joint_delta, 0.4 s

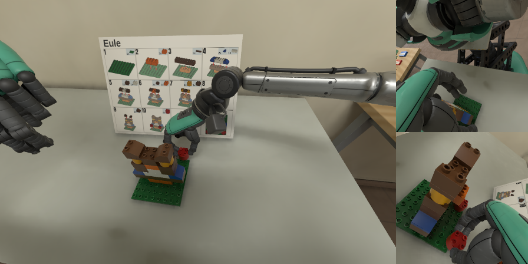R joints 113 25 -98 102 111 -50 -19, 443 98 49, -11 0 -99, 0 100 0, 25, tips 15 26 124, 24 66 125, 6 66 125, -10 43 56, -22 42 51. L joints 124 84 -78 114 144 -113 -80, 340 299 222, 0 -1 -100, 64 77 0, 54, tips 15 -12 124, 24 -81 125, 6 -81 125, -10 -40 66, -21 -39 60. Torso joints 115. Base. Head 8 30. Camera 222 13 381, 66 12 -74, 13 -99 -4

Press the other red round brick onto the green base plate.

R495501496525485511513485t501514497i498492498m500494498r500500500l500500500 L500500500500500500500499i500500500m500500500r500500500l500500500 B500500500 E500500
